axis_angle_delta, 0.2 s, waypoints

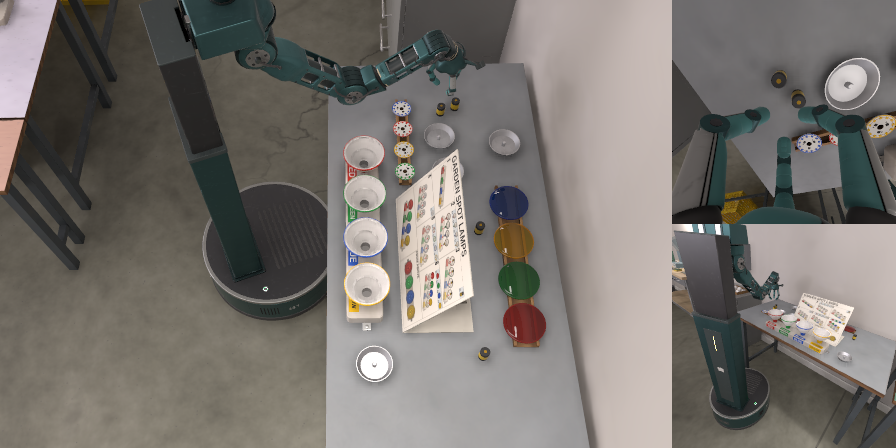R 644 -35 122, 4 2 -100, -94 -33 -5, 40, tips 0 -28 152, 24 14 152, -25 14 152. Base. Camera -110 -1200 1741, 14 45 -88, 94 -35 -3

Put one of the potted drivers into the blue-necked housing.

position: 3.9 -1.8 -4.2; rotation: -0.18 0.42 -0.89 5.2; gripper: 4.0; thumb: 0.0 0.0 0.0; index: 0.0 0.0 0.0; middle: 0.0 0.0 0.0
base: 0.1 0.0 0.1
